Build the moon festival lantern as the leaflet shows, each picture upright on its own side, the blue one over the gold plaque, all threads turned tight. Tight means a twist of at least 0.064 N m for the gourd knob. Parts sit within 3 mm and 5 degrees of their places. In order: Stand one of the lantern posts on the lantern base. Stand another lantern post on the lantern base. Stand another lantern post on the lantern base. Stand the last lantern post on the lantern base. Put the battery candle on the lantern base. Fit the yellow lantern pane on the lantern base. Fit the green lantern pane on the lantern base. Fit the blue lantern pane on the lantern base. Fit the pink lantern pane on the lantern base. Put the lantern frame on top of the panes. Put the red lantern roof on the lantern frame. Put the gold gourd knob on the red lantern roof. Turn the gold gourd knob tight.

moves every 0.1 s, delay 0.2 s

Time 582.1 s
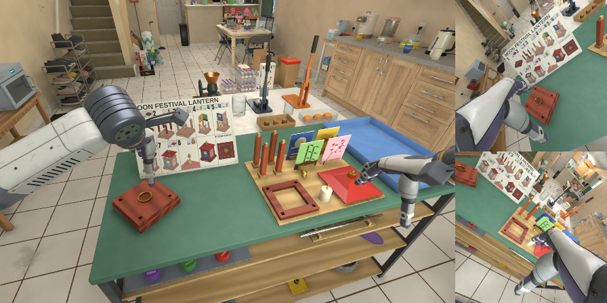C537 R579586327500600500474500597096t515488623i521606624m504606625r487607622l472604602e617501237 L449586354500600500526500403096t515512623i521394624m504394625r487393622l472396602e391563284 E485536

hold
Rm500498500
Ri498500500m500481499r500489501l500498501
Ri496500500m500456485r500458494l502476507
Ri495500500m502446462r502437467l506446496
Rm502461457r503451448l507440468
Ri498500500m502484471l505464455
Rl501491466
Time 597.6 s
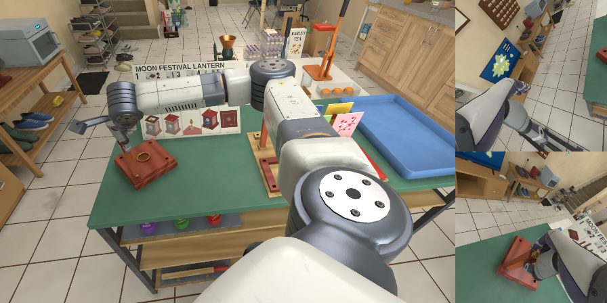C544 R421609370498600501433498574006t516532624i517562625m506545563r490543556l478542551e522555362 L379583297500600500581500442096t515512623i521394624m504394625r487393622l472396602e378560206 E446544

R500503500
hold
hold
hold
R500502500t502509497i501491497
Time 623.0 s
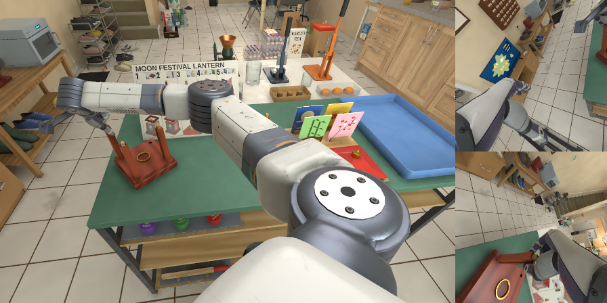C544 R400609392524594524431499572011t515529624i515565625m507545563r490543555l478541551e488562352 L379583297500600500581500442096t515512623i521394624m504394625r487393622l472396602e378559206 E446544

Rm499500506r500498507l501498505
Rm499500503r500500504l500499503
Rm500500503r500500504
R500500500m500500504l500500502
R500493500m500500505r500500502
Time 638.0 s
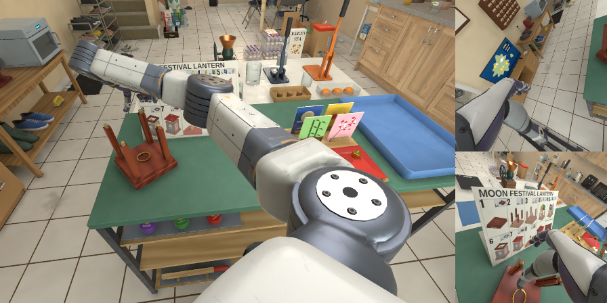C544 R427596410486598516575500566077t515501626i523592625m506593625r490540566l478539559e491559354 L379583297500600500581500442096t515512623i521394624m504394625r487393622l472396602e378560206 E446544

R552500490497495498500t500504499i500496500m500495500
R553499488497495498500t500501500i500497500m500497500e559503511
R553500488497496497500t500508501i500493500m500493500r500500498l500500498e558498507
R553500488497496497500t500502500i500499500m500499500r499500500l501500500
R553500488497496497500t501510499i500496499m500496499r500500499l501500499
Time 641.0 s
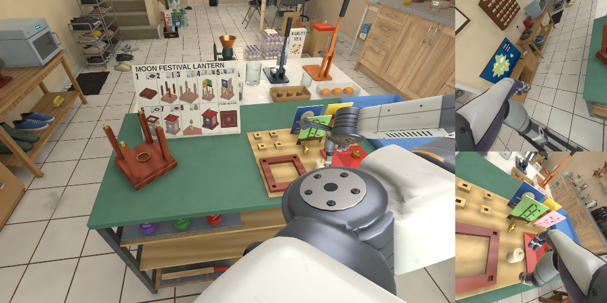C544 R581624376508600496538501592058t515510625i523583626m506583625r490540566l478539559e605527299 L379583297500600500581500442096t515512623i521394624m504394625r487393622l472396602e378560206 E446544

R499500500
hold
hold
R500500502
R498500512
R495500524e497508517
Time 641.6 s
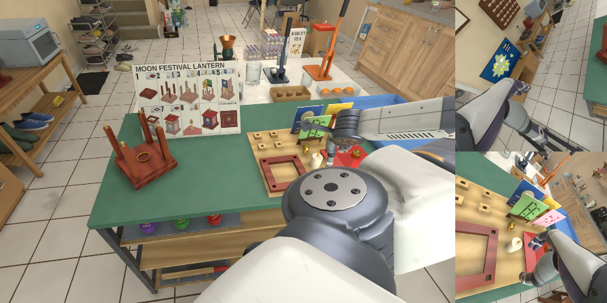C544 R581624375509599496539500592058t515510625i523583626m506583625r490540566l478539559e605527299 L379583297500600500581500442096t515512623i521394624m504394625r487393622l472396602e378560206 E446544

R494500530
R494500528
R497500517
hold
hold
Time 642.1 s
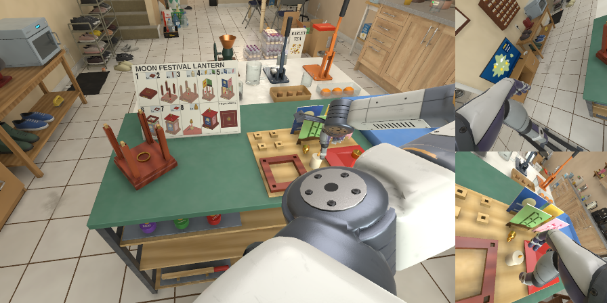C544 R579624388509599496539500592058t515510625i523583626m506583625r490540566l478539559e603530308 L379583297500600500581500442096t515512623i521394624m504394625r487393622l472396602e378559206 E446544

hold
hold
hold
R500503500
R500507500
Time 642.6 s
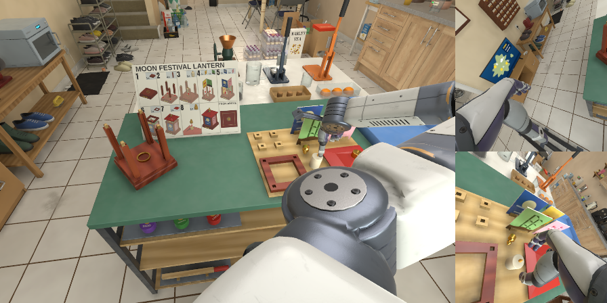C544 R579624388509599496539500592058t515510625i523583626m506583625r490540566l478539559e603530308 L379583297500600500581500442096t515512623i521394624m504394625r487393622l472396602e378559206 E446544

R500515500
R500521500
R500524500500499500500
R500523500
R500517500
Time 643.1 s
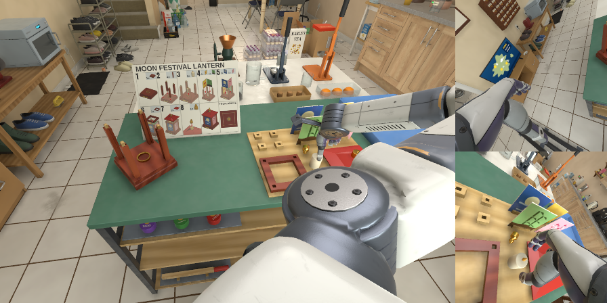C544 R579631388509599496538500592058t515510625i523583626m506583625r490540566l478539559e602534312 L379583297500600500581500442096t515512623i521394624m504394625r487393622l472396602e378560206 E446544

R500510500
R500504500
hold
hold
Rt500512500i500488500m500488500
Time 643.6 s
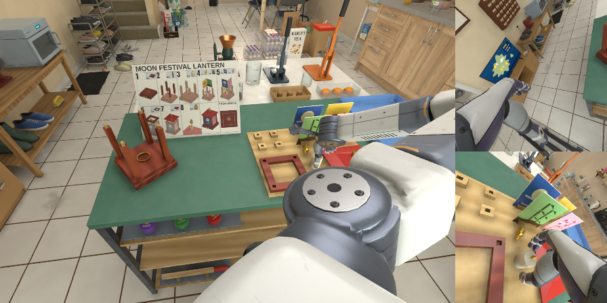C544 R579638388509599496538500593058t515510625i523583626m506583625r490540566l478539559e601536315 L379583297500600500581500442096t515512623i521394624m504394625r487393622l472396602e378560206 E446544

hold
Rt500512500i500488500m500488500
Rt500504500m500495500
Rt500499500
Rt500507498i500496499m500497499r500500499l501500499
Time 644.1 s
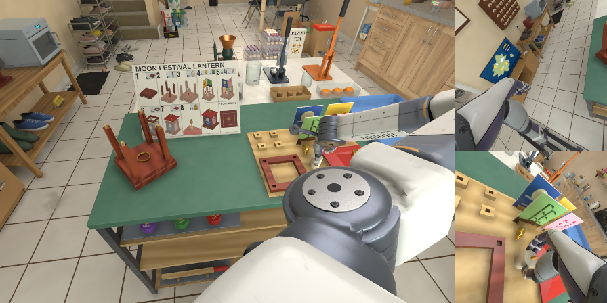C544 R579638388509599496538500593034t515522625i524571626m506570626r490540566l478539559e601536314 L379583297500600500581500442096t515512623i521394624m504394625r487393622l472396602e378560206 E446544

R500501500t501516496i499493498m500495498r500500497l501500497
Rt502521495i499491498m500492497
R500496500t502519495i499491498m500492497r500500497l501500497
R500489500t502520495i499489497m500490497r500500497
R500484500l500500498
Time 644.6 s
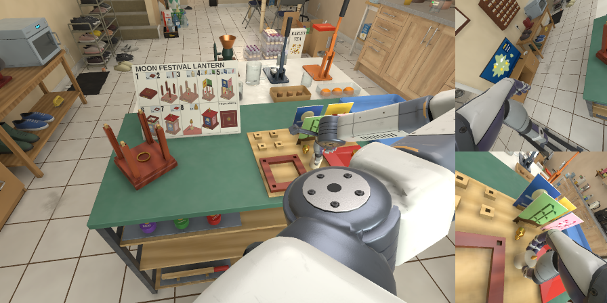C544 R579637388509599496538500593031t515524624i524570626m506569625r490540562l479539556e601536314 L379583297500600500581500442096t515512623i521394624m504394625r487393622l472396602e378560206 E446544

R500483500i498488497r500500497l500500498
R500486499
R500493500r500501497l500501498
hold
hold
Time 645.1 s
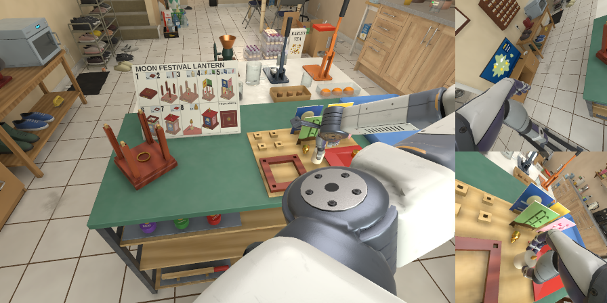C544 R579630388509599496538500593031t515523624i524569625m506568625r490540559l479540553e602532311 L379583297500600500581500442096t515512623i521394624m504394625r487393622l472396602e378560206 E446544

Rr500501499l500501499
R496497500500499500500
R489493500500498500500
R478486500500496500500r499501499l500501499
R464479500500493500500e499499502
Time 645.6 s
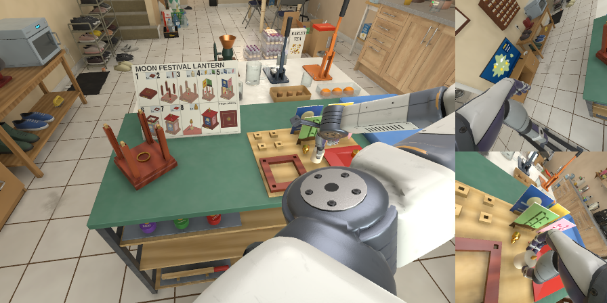C544 R577629388509599496537500593031t515523624i524569625m506568625r490541557l478541552e602532311 L379583297500600500581500442096t515512623i521394624m504394625r487393622l472396602e378559206 E446544

R456474500500491500500e498500504
R453471501500490500500e497501507
R453471500500490500500
R452471501500490500500
R452472501500490500500
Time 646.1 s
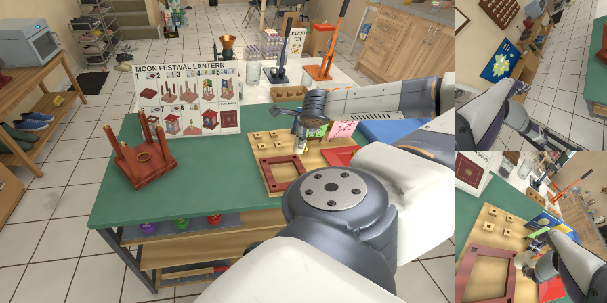C544 R554616388510599498521500598031t515523624i524569625m506568625r490542556l478542551e601532314 L379583297500600500581500442096t515512623i521394624m504394625r487393622l472396602e378560206 E446544

R452472501500490500500
R452471500500489500500
R453471500500490500500
R452471500500490501500
R452471501500490501500
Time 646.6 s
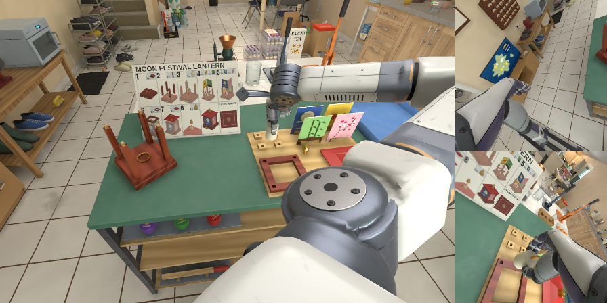C544 R528600389511599500502499600031t515523624i524569625m506568625r490542556l478542551e595535325 L379583297500600500581500442096t515512623i521394624m504394625r487393622l472396602e378560206 E446544

R452471501500490500500
R453471501500490500500
R453471501500490500500
R452471501500490500500
R451473501500490500500
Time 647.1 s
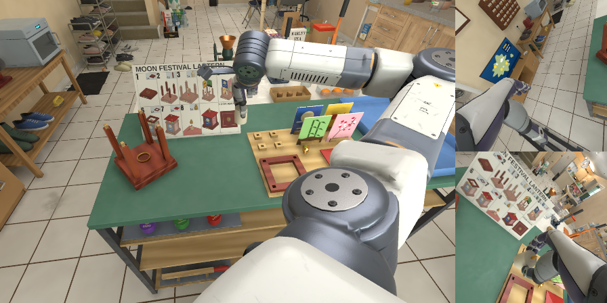C544 R500582389510599503482499598031t515523624i524569625m506568625r490542556l478542551e582543341 L379583297500600500581500442096t515512623i521394624m504394625r487393622l472396602e378560206 E446544

R450476500500490500500
R449482500500489500500
R447490501500489500500
R446495501500489501500e454510518
R445498500501488501500e455507514
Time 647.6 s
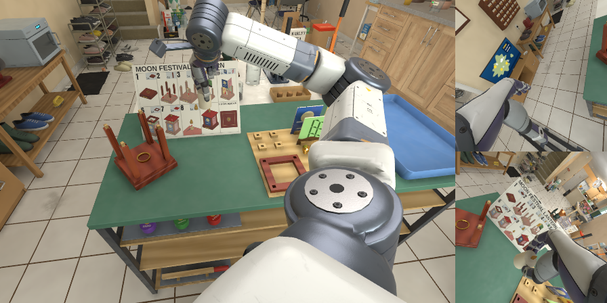C544 R476573390510599504465500594031t515523624i524569625m506568625r490542556l478542551e558554356 L379583297500600500581500442096t515512623i521394624m504394625r487393622l472396602e378560206 E446544

R447503500501489500500e455506511
R447511500500489500500
R449519501500489501500
R453527501501490501500
R456534501501491501500
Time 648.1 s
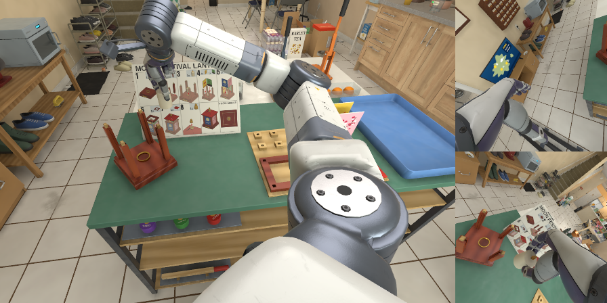C544 R447576390508600506446500584031t515523624i524569625m506568625r490542556l478542551e534557361 L379582297500600500581500442096t515512623i521394624m504394625r487393622l472396602e378559206 E446544

R457536501500491501500
R460537500500491500500
R465538500501492500500t503520495r500501500
R475534500501495501500
R487525500500498501500
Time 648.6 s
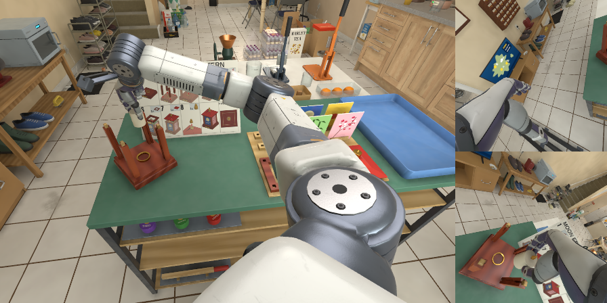C544 R424595390508599507433500574031t515523624i524569625m506568625r490542556l478542551e518565360 L379583297500600500581500442096t515512623i521394624m504394625r487393622l472396602e378559206 E446544

R497513501500499501500
R500506500
hold
R500500500
hold
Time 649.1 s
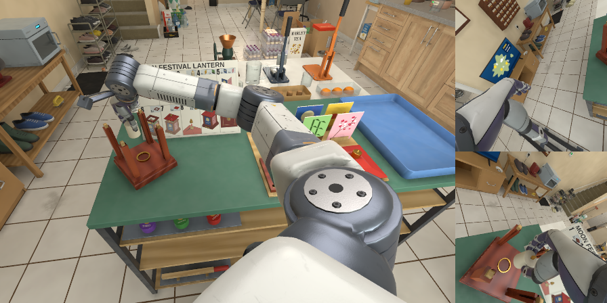C544 R420602391507600507431499572031t516523624i524569625m506568625r490543556l478542551e516568359 L379582297500600500581500442096t515512623i521394624m504394625r487393622l472396602e378559206 E446544

hold
hold
R500505501
R500511501501500500500
R500517501e502503499
R501520501
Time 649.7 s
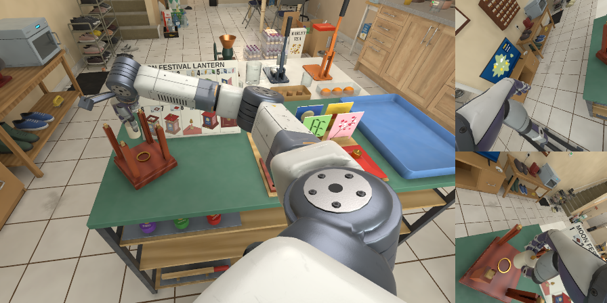C544 R421604391506599508431499572031t516523624i524569625m506568625r490543556l478542551e516569359 L379583297500600500581500442096t515512623i521394624m504394625r487393622l472396602e378559206 E446544

R501527501t500520495
R500532500
R500534500
R500532500
R500526499
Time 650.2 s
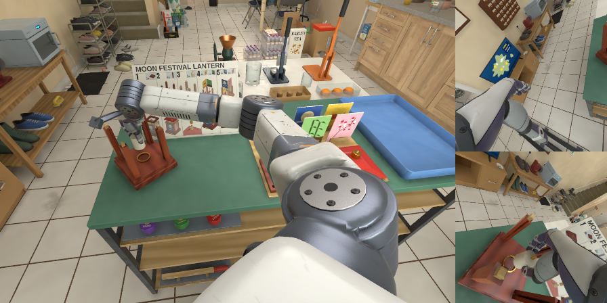C544 R421619391507599508431499572031t515523624i524569625m506568625r490543556l478542551e517575358 L379583297500600500581500442096t515512623i521394624m504394625r487393622l472396602e378560206 E446544

R500517500
R500512500
R500509500
R500507500
R500506500
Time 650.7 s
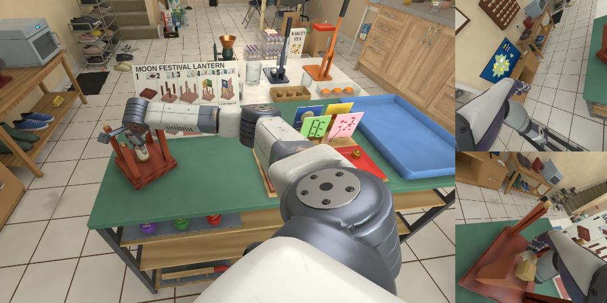C544 R421630391507599508431498572031t515523624i524569625m506568625r490543556l478542551e517579357 L379583297500600500581500442096t515512623i521394624m504394625r487393622l472396602e378560206 E446544

R500504500
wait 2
Rt502515497i499492498m500493498
R500502500500500499500t501505499i500497499m500498499
Rt500499500i500501500m500501500
Rt500497500i500503500m500503500
